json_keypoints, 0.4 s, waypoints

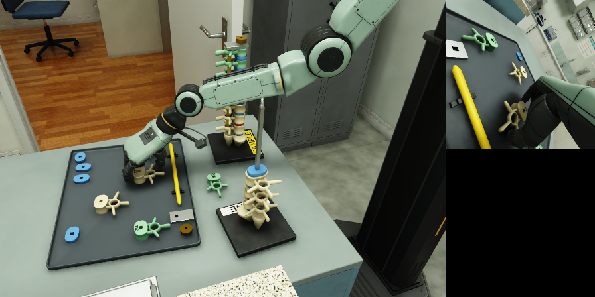R 730 -183 25, 12 -32 -94, 96 27 3, 45, tips 20 12 149, 19 100 150, 8 52 90, -13 48 80. Base. Camera 766 610 686, -26 -75 -60, -95 32 0
{"arm": {"points": [715.6, -144.2, 137.1, 698.7, -191.8, 23.6, 760.9, -174.5, 25.5], "thumb": [19.7, 12.4, 148.8], "index": [19.3, 99.7, 150.0], "middle": [8.0, 52.4, 89.6], "ring": [-13.2, 48.2, 80.2]}, "base": [0.0, 0.0, 0.000]}

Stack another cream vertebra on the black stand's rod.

{"arm": {"points": [715.6, -144.3, 137.5, 703.5, -190.6, 24.1, 756.2, -175.9, 25.7], "thumb": [19.6, 19.2, 148.8], "index": [19.3, 91.8, 150.0], "middle": [8.0, 53.1, 89.7], "ring": [-13.2, 48.2, 80.4]}}
